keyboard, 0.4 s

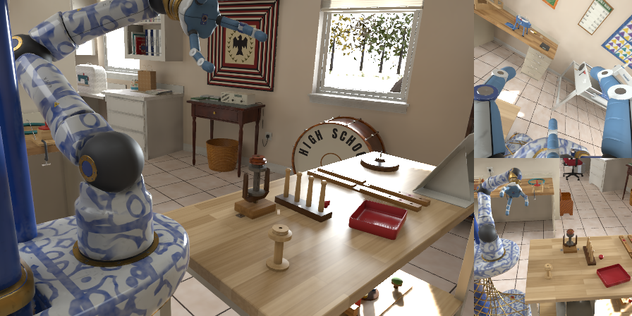R -10 -26 703, 62 31 -72, -75 -2 -66, 129, tips 0 -73 147, 63 36 147, -63 36 147. Base. Camera 518, 1 29 96, 100 -4 0

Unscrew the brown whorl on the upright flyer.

> d9 f27 w39 i11 q5 j11 x26 thumb 0 7 0 index -11 -6 0 middle 11 -6 0
